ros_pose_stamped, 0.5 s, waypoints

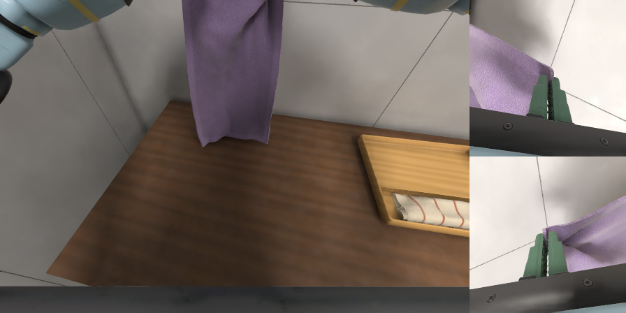R 727 -103 478, 89 1 -45, -45 -1 -89, 5. L 729 104 479, 89 0 -46, 46 1 89, 4. Base. Head 0 50. Camera 165 0 559, 64 0 -77, 0 -100 0
right_pose: {position: {x: 0.7274, y: -0.1028, z: 0.4776}, orientation: {x: -0.606, y: 0.598, z: -0.370, w: 0.373}}
right_gripper: {position: 0.0047}
left_pose: {position: {x: 0.7293, y: 0.1044, z: 0.4790}, orientation: {x: 0.602, y: 0.606, z: 0.365, w: 0.371}}
left_gripper: {position: 0.0038}
base: {forward: 0.0000, left: 0.0000, turn_left: 0.000}
head: {pan: 0.001, tilt: 0.873}

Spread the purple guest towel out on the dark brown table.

right_pose: {position: {x: 0.7382, y: -0.1026, z: 0.5136}, orientation: {x: -0.595, y: 0.587, z: -0.387, w: 0.390}}
right_gripper: {position: 0.0000}
left_pose: {position: {x: 0.7401, y: 0.1042, z: 0.5153}, orientation: {x: 0.591, y: 0.594, z: 0.383, w: 0.388}}
left_gripper: {position: 0.0000}
